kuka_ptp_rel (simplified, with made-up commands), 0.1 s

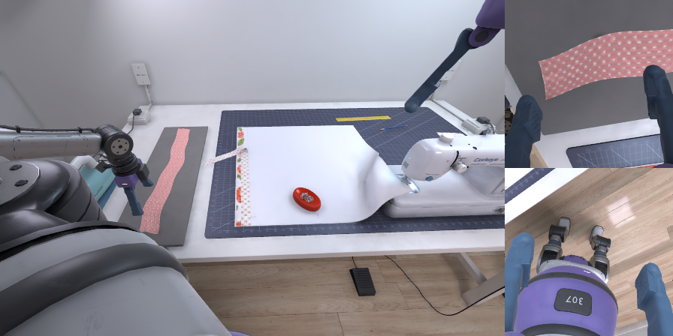R joints 120 4 -87 73 -62 102 -107, 444 26 487, 0 0 -100, 0 -100 0, 100. L joints 86 118 -114 111 81 -62 -47, 197 606 98, 2 0 -100, 67 74 1, 100. Torso joints 278. Camera 101 57 612, 55 51 -67, 68 -73 0

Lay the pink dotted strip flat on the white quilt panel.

R: PTP_REL {A1 -0.26, A2 0.18, A3 -0.01, A4 0.52, A5 -0.20, A6 -0.26, A7 0.25}
L: PTP_REL {A1 2.25, A2 0.05, A3 -3.67, A4 -0.04, A5 -2.11, A6 1.06, A7 -1.59}
SET_torso({t1 2.9})
